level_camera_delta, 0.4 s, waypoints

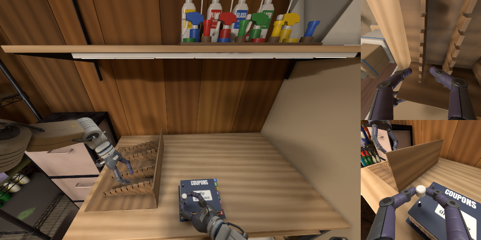R 21 550 255, -57 38 73, 79 0 62, 16, tips 0 -17 145, 0 15 146. L -246 538 345, 46 88 -16, -6 21 98, 37, tips 0 27 146, 0 -27 146. Base. Head -2 32. Camera 1503, 0 53 85, 100 0 0

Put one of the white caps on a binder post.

R499501500500500500485t500509497i500486495 L496519500499502501501t500500500i500500500 B500500500 E501500
